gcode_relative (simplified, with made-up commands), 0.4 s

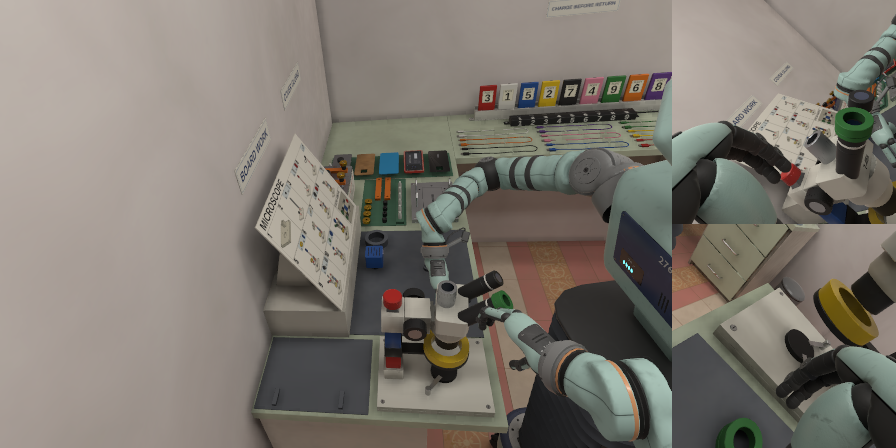R 426 -177 867, 0 0 -100, 17 99 0, 51, tips 13 8 104, 17 71 105, 4 71 105. L 420 133 1124, 20 -42 -89, -36 81 -46, 54, tips 12 -6 105, 17 -73 105, 3 -73 105. Base. Camera 623 505 1681, 3 -79 -62, -99 5 -12

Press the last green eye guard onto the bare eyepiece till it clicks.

T1 G91 G1 X1.2 Y-1.3 Z-24.4 A0.1 B0.3 C-0.4 S51.4
T2 G91 G1 X0.0 Y0.0 Z0.0 A0.0 B0.0 C0.0 S54.2
